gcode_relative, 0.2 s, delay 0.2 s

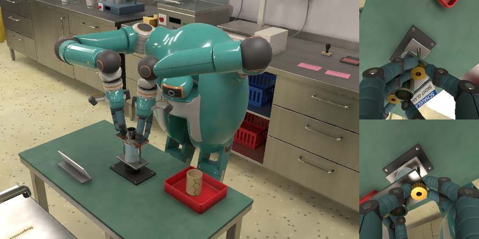R 412 -37 155, -10 7 -99, -65 -76 1, 19, tips 0 -19 145, 12 16 146, -12 18 146. L 418 52 155, 5 -11 -99, 91 41 0, 13, tips 0 17 144, 12 -9 144, -12 -18 146. Base. Camera 1246 704 763, -76 -47 -46, -54 84 3

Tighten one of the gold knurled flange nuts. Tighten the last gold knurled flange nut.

T1 G91 G1 X-2.9 Y-0.9 Z0.2 A-0.1 B-0.1 C-24.8 S0.0
T1 M100 (thumb) 0.0 -8.5 5.6
T1 M100 (index) 0.0 9.2 4.1
T1 M100 (middle) 0.0 5.6 2.9
T2 G91 G1 X2.8 Y-0.3 Z0.4 A0.0 B-0.1 C-25.0 S1.6
T2 M100 (thumb) 0.0 10.7 6.2
T2 M100 (index) 0.0 -11.7 6.0
T2 M100 (middle) 0.0 -8.7 4.1
